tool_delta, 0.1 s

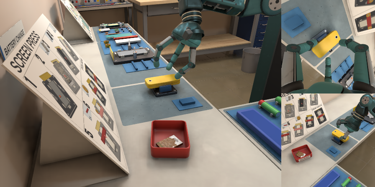R 78 286 667, -50 86 -13, -63 -26 73, 69, tips 0 -43 153, 37 21 152, -37 21 152. Camera 364, -2 49 87, 100 5 0

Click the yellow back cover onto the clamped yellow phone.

R502501493499502500507t500495500i505503500m495503500
